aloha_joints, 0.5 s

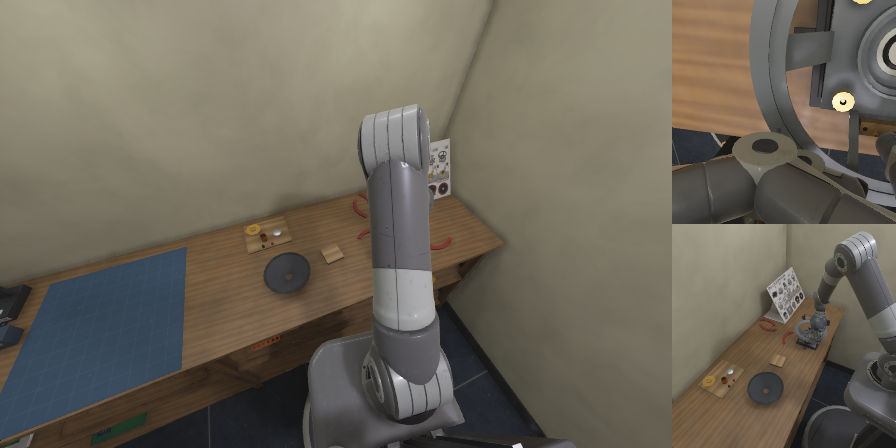R joints -1 37 -34 118 19 56 11, 442 -166 102, -13 17 -98, 14 -97 -19, 31, tips 0 30 124, 30 -54 61, 0 85 180, -30 -55 58. Torso joints 817. Base. Camera 16 141 864, 64 -13 -75, -20 -98 0
[-0.026, 0.640, -0.586, 2.059, 0.330, 0.974, 0.196, 0.21, 0.000, 0.030, 0.124, 0.030, -0.054, 0.061, 0.000, 0.085, 0.180, -0.030, -0.055, 0.058, 0.817, 0.000, 0.000, 0.000]

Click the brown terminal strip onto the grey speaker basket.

[-0.016, 0.638, -0.583, 2.051, 0.321, 0.999, 0.187, 0.22, 0.000, 0.030, 0.122, 0.030, -0.053, 0.061, 0.000, 0.086, 0.178, -0.030, -0.054, 0.058, 0.818, 0.000, 0.000, 0.000]
